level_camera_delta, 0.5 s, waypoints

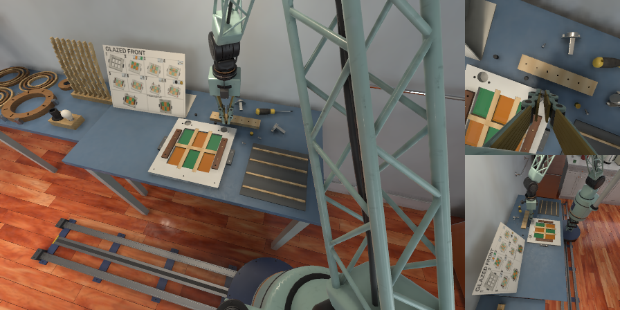R -30 643 650, -1 100 2, 100 1 -3, 9. Base. Camera 1581, 0 82 57, 100 0 0

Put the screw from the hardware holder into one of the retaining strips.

R491505412498468499491 B500500500
